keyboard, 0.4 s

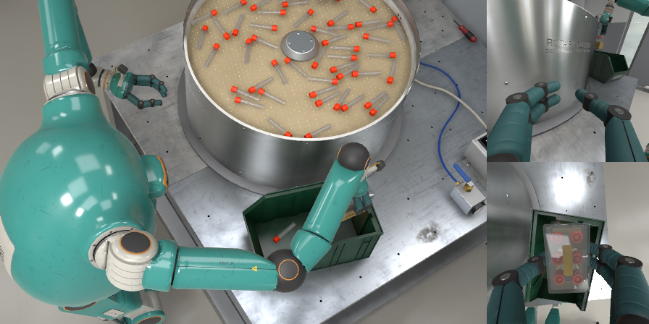R 350 1550 798, 18 98 10, 45 1 -89, 50, tips 0 -34 145, 12 33 146, -12 33 146. L -173 1670 1175, 96 9 -28, -28 -4 -96, 22, tips 0 20 146, 12 -19 147, -12 -19 147. Base. Camera 2522, 4 87 50, 100 -4 0

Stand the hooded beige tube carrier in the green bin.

R> a1 f39 w2 q1 x15
